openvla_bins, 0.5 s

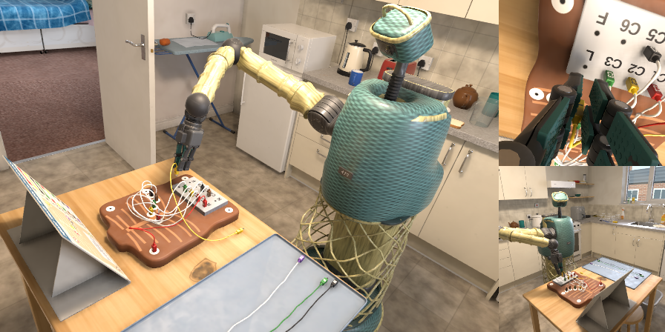R -249 -4 1304, -30 90 30, 73 42 -53, 11. Base. Camera 846, 12 -85 -51

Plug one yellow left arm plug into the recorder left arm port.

130 149 148 128 128 128 14 128 128 128
